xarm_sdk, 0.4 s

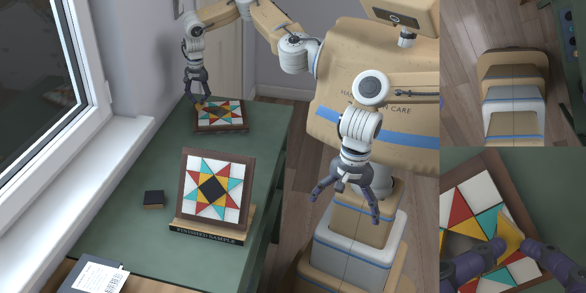R -46 -686 915, 0 0 -100, 9 -100 0, 12, tips 0 -14 146, 0 14 146. L 347 -10 1025, 0 0 -100, 0 -100 0, 126, tips 0 75 146, 0 -74 147. Base. Camera 1073 118 1730, -67 -43 -60, -52 85 -3
right.set_servo_cartesian([-45.7, -686.1, 915.2, -180.0, 0.1, 5.1])
right.set_gripper_position(78)
right.move_thumb(0.0, -13.8, 145.7)
right.move_index(0.0, 14.4, 146.5)
left.set_servo_cartesian([347.1, -10.2, 1024.7, -179.9, 0.1, 0.0])
left.set_gripper_position(850)
left.move_thumb(0.0, 74.6, 146.0)
left.move_index(0.0, -74.0, 146.6)
base.move(0.0, 0.0, 0.0)

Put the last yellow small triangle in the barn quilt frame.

right.set_servo_cartesian([-105.4, -665.7, 900.2, -179.8, -0.1, -10.2])
right.set_gripper_position(0)
right.move_thumb(0.0, 2.2, 138.7)
right.move_index(0.0, -9.1, 134.9)
left.set_servo_cartesian([346.7, -10.2, 1024.8, -180.0, 0.1, 0.0])
base.move(-0.1, 0.0, 0.0)
